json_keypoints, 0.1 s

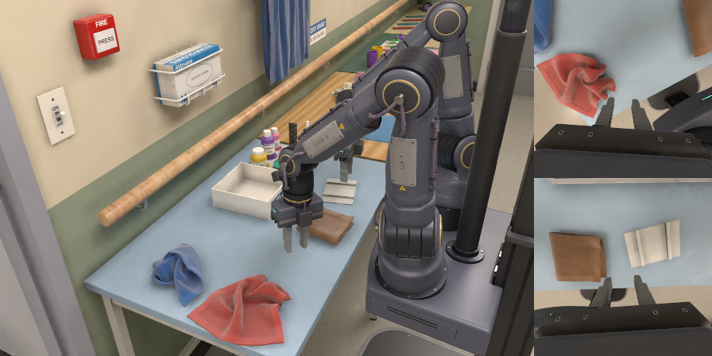R 347 -134 128, 0 -4 -100, 16 -99 4, 39. L 308 243 138, 2 6 -100, -55 -83 -6, 30. Base. Camera -128 1002 830, 48 -72 -50, -84 -53 -4
{"right": {"points": [346.2, -128.8, 248.0, 342.0, -105.1, 126.8, 351.3, -162.9, 129.4]}, "left": {"points": [305.5, 236.6, 258.0, 293.7, 222.6, 136.8, 321.7, 264.4, 139.7]}, "base": [0.0, 0.0, 0.000]}

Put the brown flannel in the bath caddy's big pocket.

{"right": {"points": [348.7, -81.1, 238.5, 345.8, -61.0, 116.7, 352.5, -119.0, 121.0]}, "left": {"points": [299.2, 287.5, 257.5, 285.0, 274.1, 136.7, 315.0, 310.8, 138.4]}}
